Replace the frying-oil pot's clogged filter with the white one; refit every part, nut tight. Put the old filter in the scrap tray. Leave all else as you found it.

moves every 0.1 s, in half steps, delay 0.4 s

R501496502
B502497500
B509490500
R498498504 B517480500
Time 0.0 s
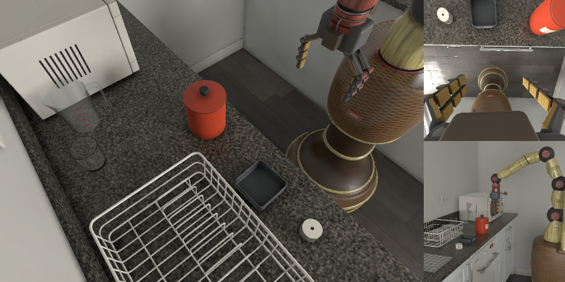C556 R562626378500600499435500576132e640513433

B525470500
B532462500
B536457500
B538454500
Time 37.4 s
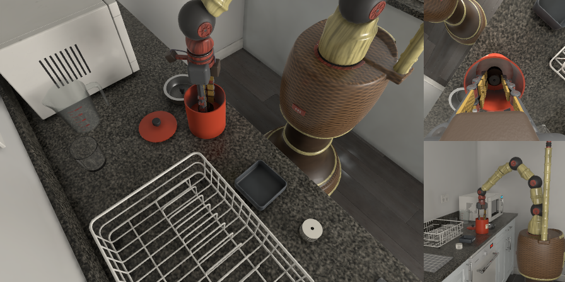C556 R486658391500600500479500402036e561527430

hold
R501496502500528500500
R501496502501558502500
R501496502501582502500
R503496501499598503500
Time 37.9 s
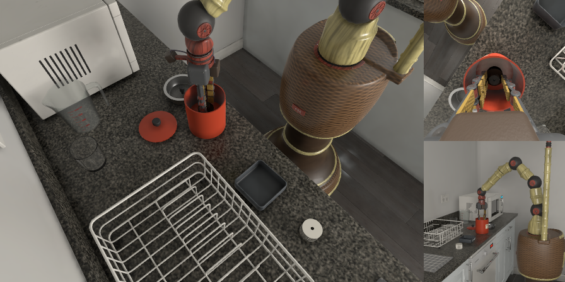C556 R485659391500600500479500402036e560526429

R503498501498608501500
R503498501500610500500
R501498502500610500500
R501496502501610502500
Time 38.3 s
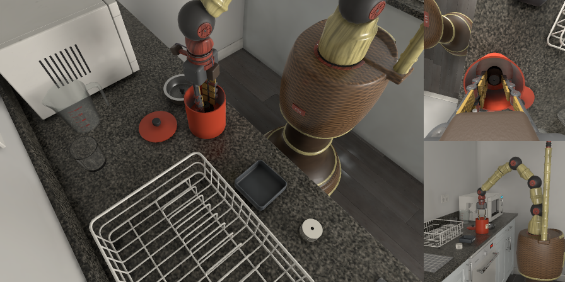C556 R485658391500600501438500422036e560526429

R502496503501610502500
R501496502500608500500
R501498502500608500500
R501498502500610500500
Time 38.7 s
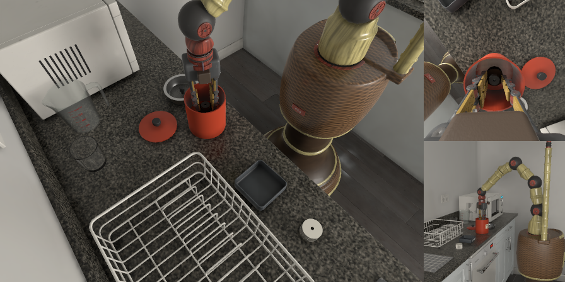C556 R485659391500600500400500491036e560526429

R503498501501610502500
R503496501501610502500
R503496501501610502500
R501496502498610501500
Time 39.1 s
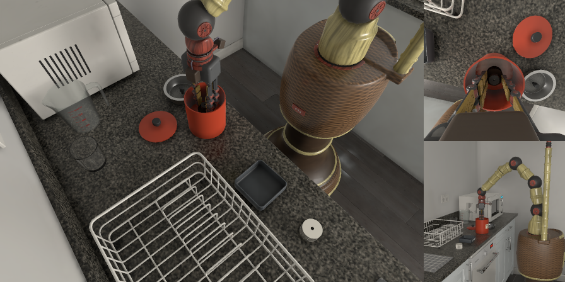C556 R485658391500600500425500566036e560527429

R501498502498608501500
R502498503500608500500
R502496503500610500500
R501496502501610502500
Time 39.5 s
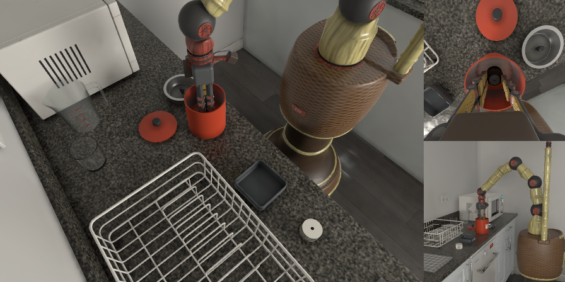C556 R486658391500600501496499600036e561527429

R503496501501610502500
R503498501500610500500
R501496502498610501500
R501496502501606502481
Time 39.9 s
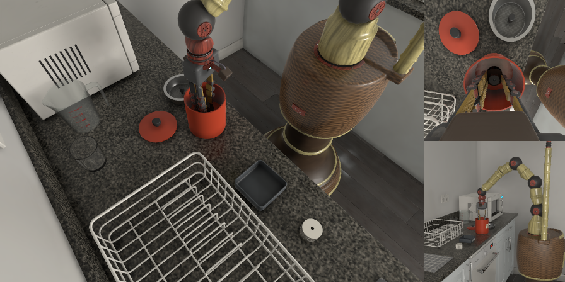C556 R485658391500600500569500572036e561527430

R503496501501592502500
R503498501500570500500
R501498502500540500500
hold
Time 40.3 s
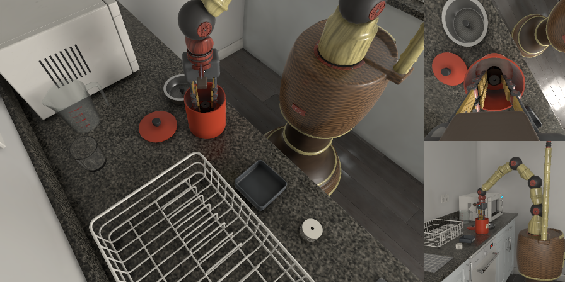C556 R485658391500600500600500500036e561527430

hold
hold
R501496502
hold
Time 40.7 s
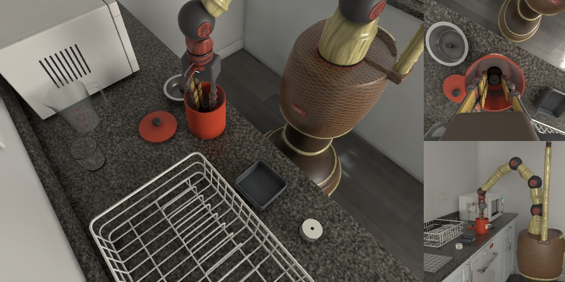C556 R485658391500600500591500458032e561527430

hold
R501496502498474501490
R501496502498444501500
R501496502500416500500
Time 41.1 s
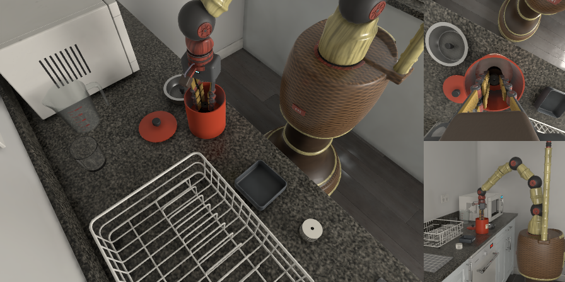C556 R486658391500600500591500458024e561527429

R501496502500400500500
R501496502500392500500
R501496502499390498500
R501496502499390498500
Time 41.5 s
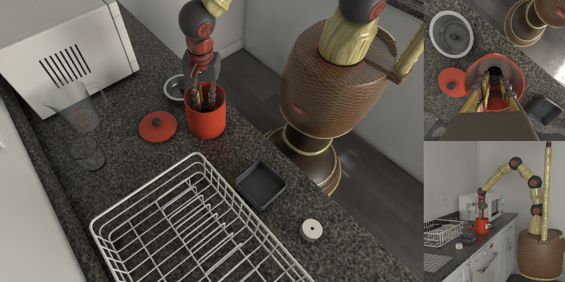C556 R486658391500600500599500484024e561527430

R501496502499390498500
R501496502500390500500
R500496500500392500500
R502496499499392498500
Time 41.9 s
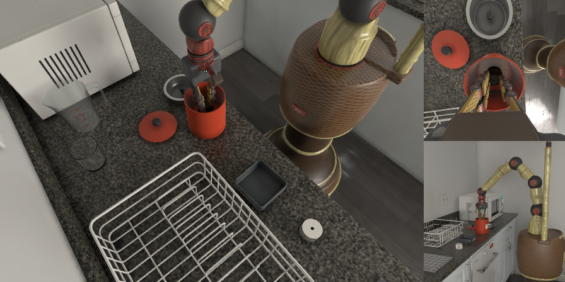C556 R486658391500600500581500559024e561527430

R503496501499390498500
R503496501502390499500
R503496501500390500500
R503496501499390498500
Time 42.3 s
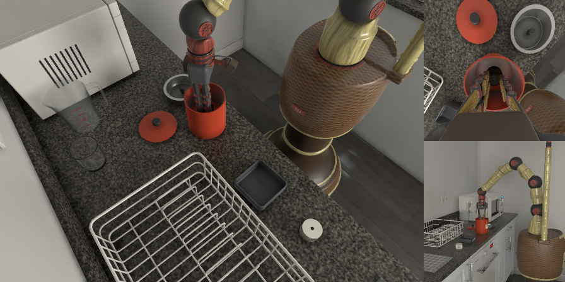C556 R486658391499600500513500599024e561527430

R503496501502390499500
R503496501502390499500
R503496501499390498500
R503496501499390498500
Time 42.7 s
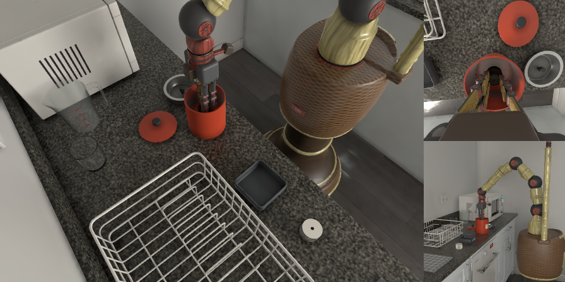C556 R485658391499600500437500578024e561526430

R503496501501392497500
R503496501502392499500
R503496501502390499500
R504496502501390497500
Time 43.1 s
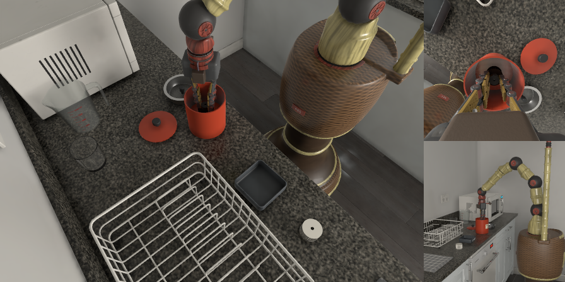C556 R485658391499600500400499508024e561526430

R501496502499394498500
R501498502500408500500
R501496502500428500500
R503492501500460500500
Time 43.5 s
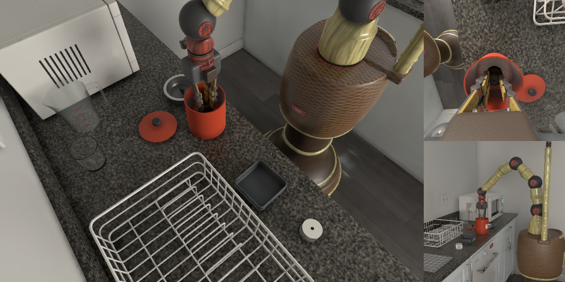C556 R485658391500600500425500434024e561527430

R501490502500486500500
hold
R501494502
hold
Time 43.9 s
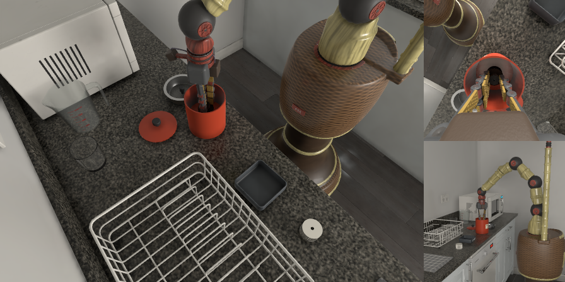C556 R485658391500600500476500403024e561527430

hold
R504488502
R504476502
R504454499
R508440494500504500500
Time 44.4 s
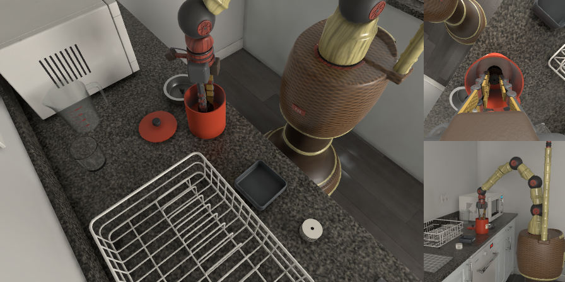C556 R485657391500600500479500402024e561526430

R520434484500518500500
R534438472500538500500
R550452456500564500500
R564472448500586500500
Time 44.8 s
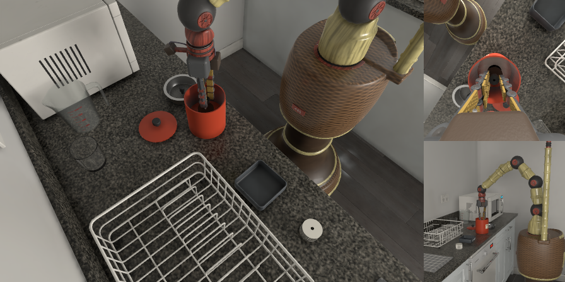C556 R486651391500600500478500402024e564525431

R567498443500598500500
R567518443500602500500
R560540450497604499500
R550556459497604499500
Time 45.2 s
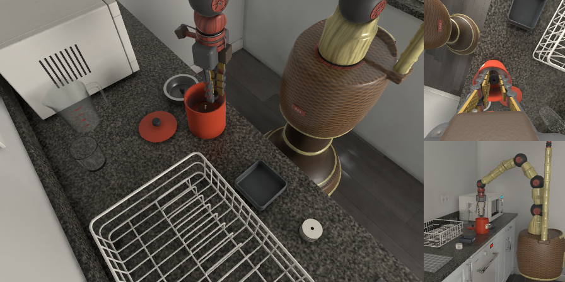C556 R494640383499600500446500416024e572520432

R537572473497604499500
R525582480498604501500
R514588493498604501500
R506588498498602501500
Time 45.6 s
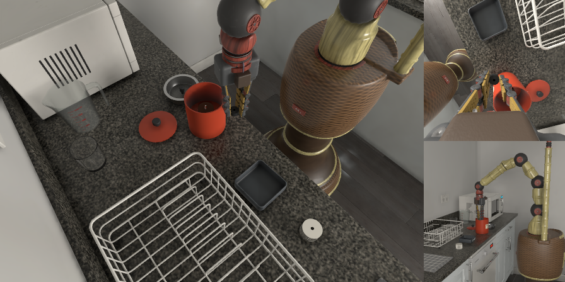C556 R508645371499600500403499476024e577520429

R502580503497586499500
R501568504498564501500
R501550504498536501500
R503536505500514500500
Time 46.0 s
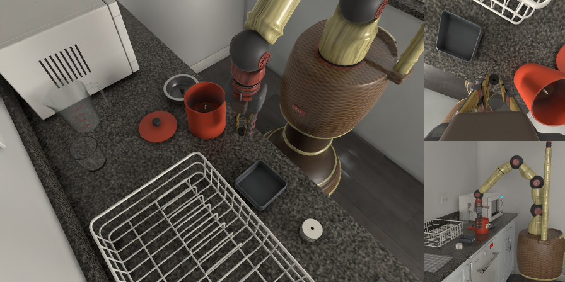C556 R512663367500600501413499550024e572525422

R501522504
R499514503500500500513
hold
hold
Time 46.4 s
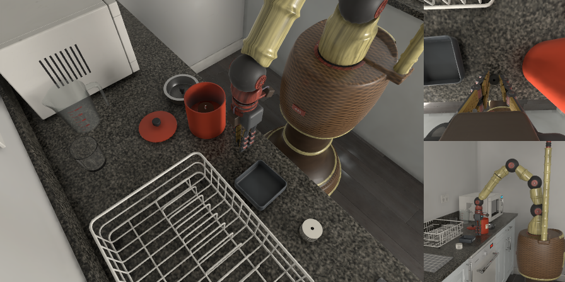C556 R512677367500600500439500580024e566531416

hold
hold
hold
hold
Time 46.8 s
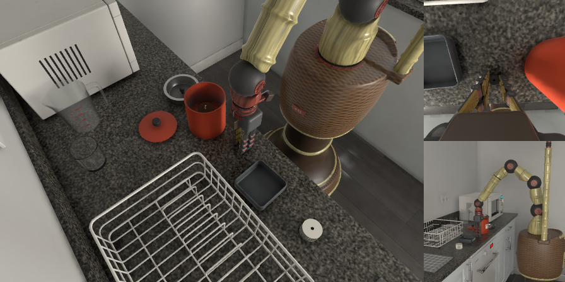C556 R512680367500600500440500580024e564533415

hold
hold
hold
hold
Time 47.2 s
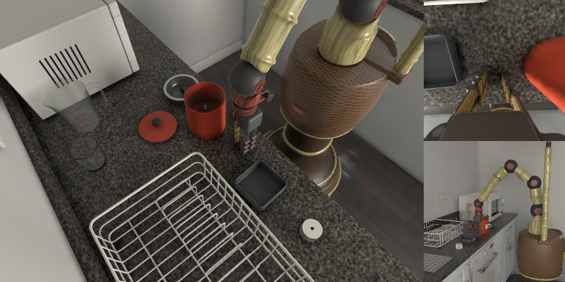C556 R512680367500600500440500580037e564533415

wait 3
R499486503
R499472503500500500525
R499448503
R501428504
R499408503
R499400503
R497400502
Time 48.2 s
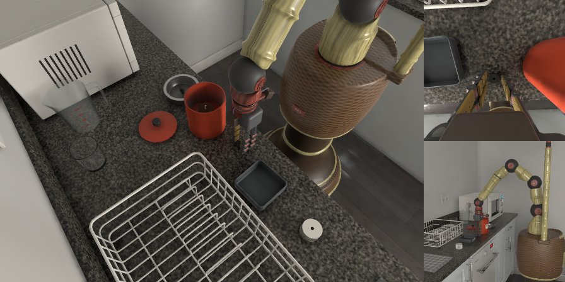C556 R512677367500600500440500580037e565532416

R493410507
R478424522
R461438536
R442458554
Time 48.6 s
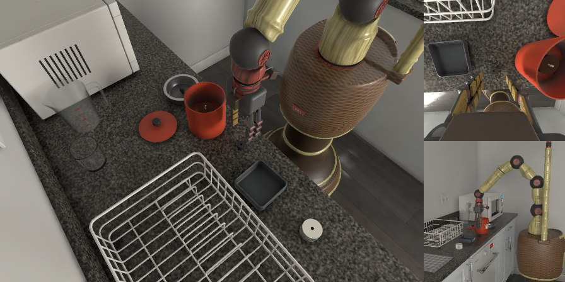C556 R512658368500600500440500580062e573525422

R429476562
R428492565
R432502563
R445504554
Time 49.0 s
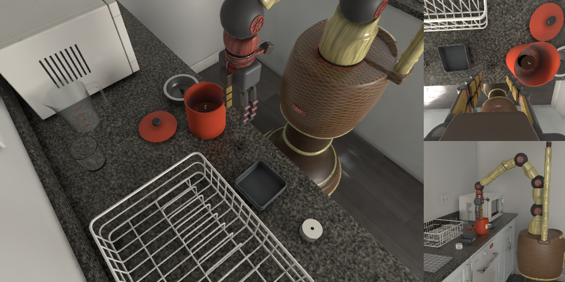C556 R507643373500600500440500580062e577520429

R457506543
R471504529
R483502518
hold
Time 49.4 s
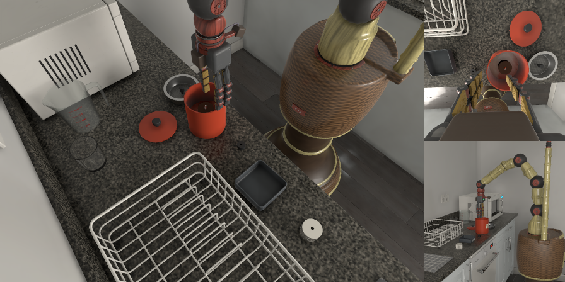C556 R491642386501600500440500580062e571521432

R501498502
R503498501
hold
R501498502
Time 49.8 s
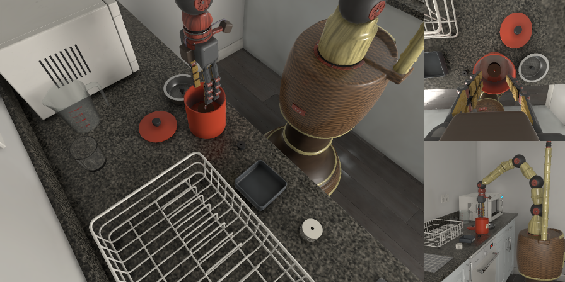C556 R485643391500600500440500580062e567522433

hold
hold
R503498501
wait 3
R501506502
R501518502
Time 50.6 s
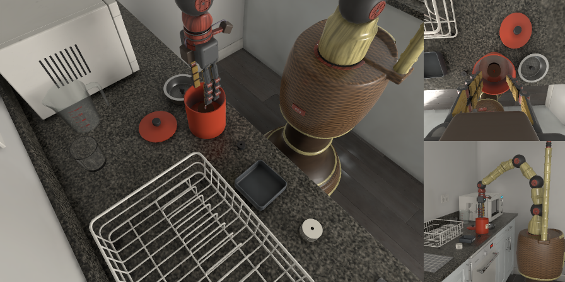C556 R486643391500600500440500580062e567522433

R501536502
R501548502
R501556502
R503554501498500501500
R504546502
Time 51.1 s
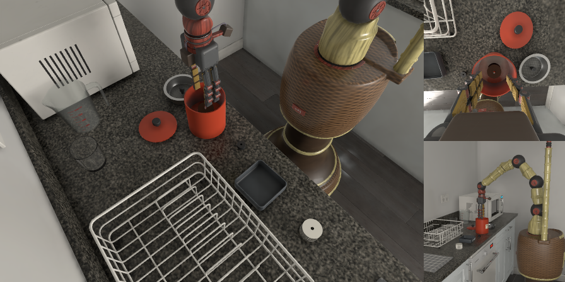C556 R485646391500600500440500580062e566523432

R504536502
R501524502
R501516502500500500482
R501508502
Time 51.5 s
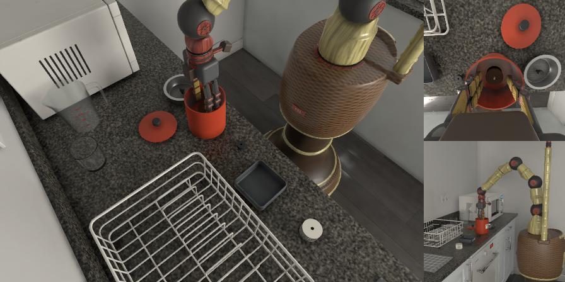C556 R485659391500600500440500580062e561527430

R503504501
hold
hold
R501496502
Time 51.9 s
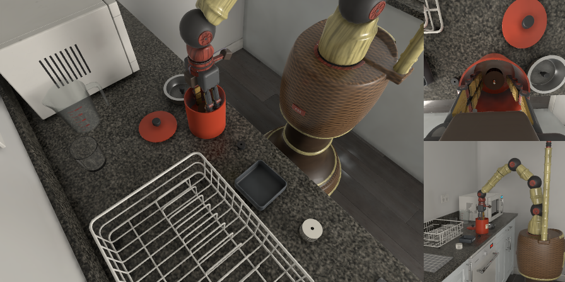C556 R485664391500600500440500580062e559529428

hold
hold
hold
R501484502500500500495
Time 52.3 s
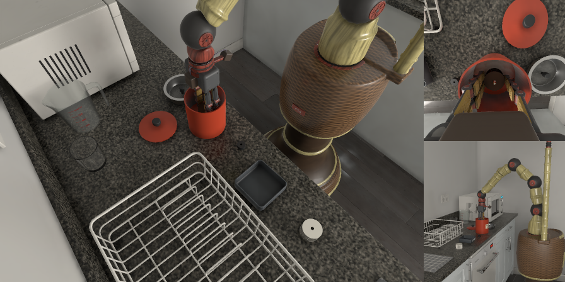C556 R485665391500600500440500580048e558529428

R501472502
R503454501
R503444501
R503432501
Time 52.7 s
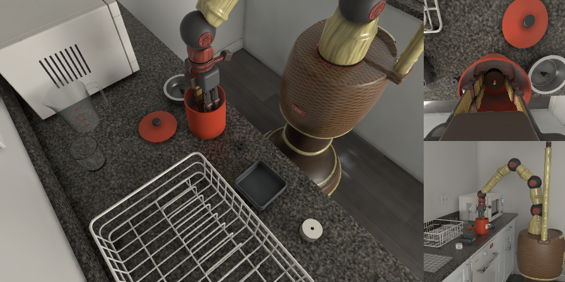C556 R485665391500600500440500580048e558529428

R502428499
R504420495
R509422492
R515434480
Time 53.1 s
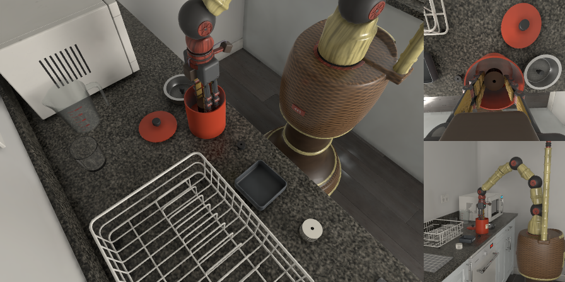C556 R485656391500600500440500580048e562526430

R524450467499498498500
R531466453
R539480440500498500500
R548502429500496500500
